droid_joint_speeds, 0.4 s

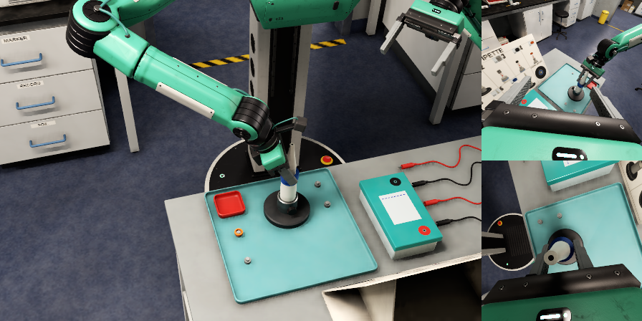R joints 96 48 -117 110 -77 43 -35, 538 -146 150, 2 47 -88, 100 -5 0, 42. L joints 47 38 -24 135 -114 80 15, 512 106 422, 54 -68 -49, -79 -61 -3, 110. Torso joints 698. Camera 1448 -444 1191, -67 14 -73, 20 98 0

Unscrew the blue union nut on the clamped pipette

[-0.32, -0.29, 0.49, -0.57, 0.50, 1.11, -2.11, 0.70, 0.01, -0.01, 0.00, 0.00, 0.00, 0.01, 0.01, 0.00, -0.004]
